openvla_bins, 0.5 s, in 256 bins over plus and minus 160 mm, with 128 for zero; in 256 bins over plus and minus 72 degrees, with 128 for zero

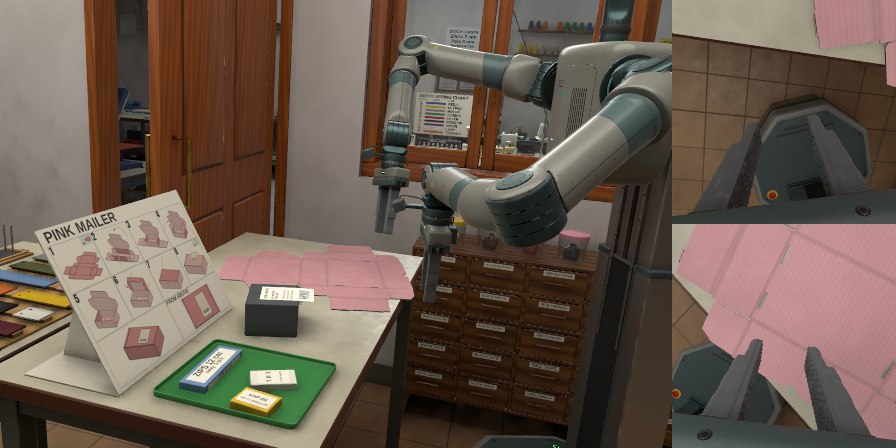R 130 14 1593, -14 99 1, -37 -6 93, 44. L 206 150 1308, -6 94 35, 1 -34 94, 48. Base. Camera 535, 6 -97 -24

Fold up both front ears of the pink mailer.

141 174 154 133 133 124 100 130 143 132 128 128 128 95 128 128 128
